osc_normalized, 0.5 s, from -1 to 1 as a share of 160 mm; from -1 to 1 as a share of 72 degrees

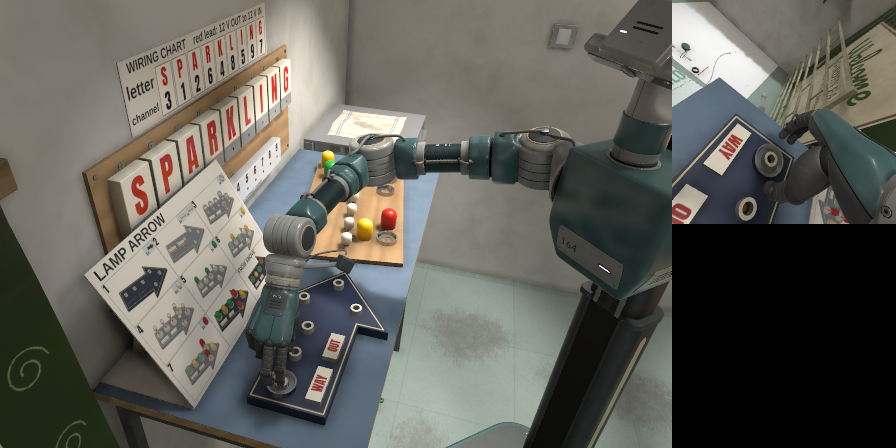R 625 -122 76, 1 1 -100, 61 79 2, 62, tips 15 9 124, 24 85 126, 6 85 125, -10 40 62, -22 39 56. Base. Camera 809 443 758, -37 -75 -55, -90 43 3

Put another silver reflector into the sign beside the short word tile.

[-0.316, -0.557, 0.164, 0.004, 0.001, -0.117, -0.35, 0.000, -0.009, 0.000, -0.002, 0.009, 0.000, 0.000, 0.009, 0.000, 0.000, 0.000, 0.013, -0.002, 0.001, 0.016, 0.000, 0.000, 0.000]
